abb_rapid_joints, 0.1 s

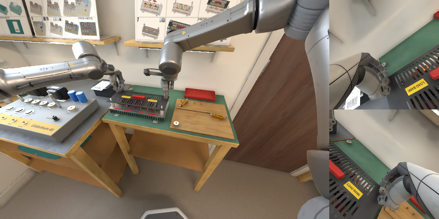R joints 121 46 -109 98 -95 60 -94, 631 -53 99, -1 1 -100, 99 -13 -1, 23, tips 16 33 134, 25 72 135, 7 72 135, -11 45 62. L joints 83 65 -71 108 71 -64 50, 715 211 99, -1 1 -100, -96 28 1, 23, tips 16 -33 134, 26 -72 136, 6 -72 135, -11 -44 63. Torso joints 564. Base. Head -5 41. Camera 140 -5 421, 75 -6 -65, -8 -100 0
T_ROB_R: MoveAbsJ [121.4,46.3,-109.3,97.7,-94.8,59.6,-93.8], vmax, fine, tool0;
T_ROB_R: g_MoveTo 23.0;
T_ROB_R: Set_thumb [15.6,32.6,133.7];
T_ROB_R: Set_index [25.3,71.5,135.4];
T_ROB_R: Set_middle [6.8,72.2,135.0];
T_ROB_R: Set_ring [-10.9,44.6,61.7];
T_ROB_L: MoveAbsJ [83.0,65.1,-71.3,107.6,70.6,-64.4,50.1], vmax, fine, tool0;
T_ROB_L: g_MoveTo 22.9;
T_ROB_L: Set_thumb [15.6,-32.9,134.1];
T_ROB_L: Set_index [25.8,-72.0,135.6];
T_ROB_L: Set_middle [6.5,-71.9,135.2];
T_ROB_L: Set_ring [-10.5,-44.0,63.2];
Set_torso [563.6];
Set_base [0.0,0.0,0.0];
Set_head [-4.7,40.6];

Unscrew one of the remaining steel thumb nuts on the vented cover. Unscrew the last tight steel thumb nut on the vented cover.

T_ROB_R: MoveAbsJ [124.3,36.8,-112.8,89.8,-87.3,75.0,-70.5], vmax, fine, tool0;
T_ROB_R: g_MoveTo 26.6;
T_ROB_R: Set_thumb [15.7,30.2,133.8];
T_ROB_R: Set_index [25.6,72.8,135.3];
T_ROB_R: Set_middle [6.6,74.0,134.8];
T_ROB_R: Set_ring [-10.9,45.4,61.4];
T_ROB_L: MoveAbsJ [81.8,65.4,-67.2,100.3,90.6,-57.9,12.7], vmax, fine, tool0;
T_ROB_L: g_MoveTo 27.8;
T_ROB_L: Set_thumb [15.7,-29.9,134.0];
T_ROB_L: Set_index [25.7,-74.2,135.6];
T_ROB_L: Set_middle [6.5,-74.6,135.4];
T_ROB_L: Set_ring [-10.5,-43.4,63.9];
